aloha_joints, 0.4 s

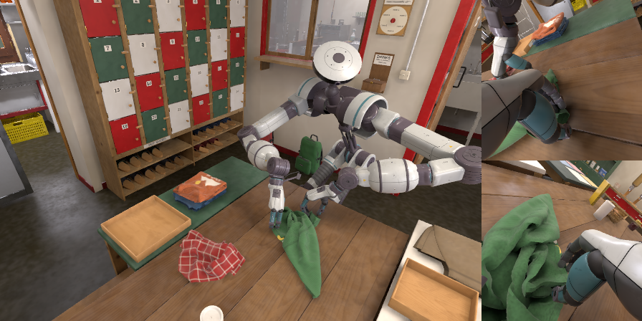R joints 97 10 -77 93 44 -69 35, 706 261 29, 0 -1 -100, 70 71 -1, 45, tips 21 26 153, 30 90 155, 5 91 154. L joints 74 88 -65 135 61 -39 18, 509 304 25, 0 0 -100, -79 61 0, 35, tips 22 -30 154, 29 -85 155, 6 -85 155. Torso joints 351. Base. Camera 1360 964 902, -47 -73 -51, -85 53 2
[1.299, 1.543, -1.136, 2.363, 1.072, -0.679, 0.308, 0.29, 0.022, -0.030, 0.154, 0.029, -0.085, 0.155, 0.006, -0.085, 0.155, 1.689, 0.168, -1.338, 1.624, 0.768, -1.198, 0.616, 0.37, 0.021, 0.026, 0.153, 0.030, 0.090, 0.155, 0.005, 0.091, 0.154, 0.351, 0.000, 0.000, 0.000]

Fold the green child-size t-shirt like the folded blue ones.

[1.299, 1.543, -1.136, 2.363, 1.072, -0.679, 0.308, 0.17, 0.021, -0.038, 0.154, 0.029, -0.077, 0.155, 0.006, -0.078, 0.155, 1.689, 0.168, -1.338, 1.624, 0.768, -1.198, 0.616, 0.25, 0.021, 0.033, 0.154, 0.030, 0.081, 0.155, 0.006, 0.083, 0.154, 0.351, 0.000, 0.000, 0.001]
